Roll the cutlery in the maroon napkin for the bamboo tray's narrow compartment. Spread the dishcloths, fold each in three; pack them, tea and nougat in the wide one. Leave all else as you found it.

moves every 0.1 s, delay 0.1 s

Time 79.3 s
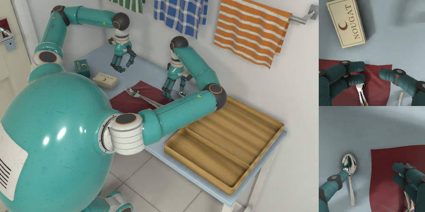C543 R515730524497600493435492424077t500449646i512542644m488543645e545680458 L459718550500600500565500576021t500520630i512482630m488482630e391669578

R501500509t500509495i500489488m500488487
R501500509500499499500t500509492i500489493m500490491
R500500510500499498500t500509490i500490498m500490497
R501500510501500498500t500512488i500488499m500489499
R501500509t500510491i500495500m500489500
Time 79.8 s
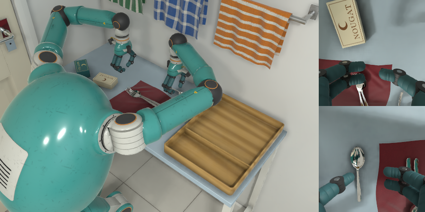C543 R516730529499600493435494424046t500463636i512525631m488526631e542680463 L459718550500600500565500576021t500520630i512482630m488482630e391669578

R501501509500500499500t500508495i500495500m500495500
R501502509500500498500t500506499i500496500m500496500
R501504509500500498500t500505500
R501505508t500508500i500498500
R501505508500500499500
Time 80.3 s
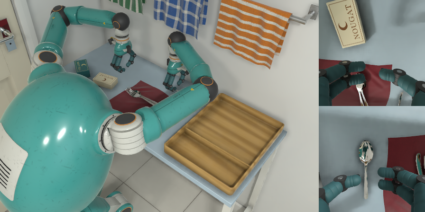C543 R516731534502600493435496424025t500475630i512517630m488517631e538679467 L459718550500600500565500576021t500520630i512482630m488482630e391669578

R501506508500500498500t500506500
R502506507t500500499i500499500
R501504505t500502499i500497499m500497499
R501503503t500500499i500499500m500499500
R500502501499500499500t500504499i500498499m500498499
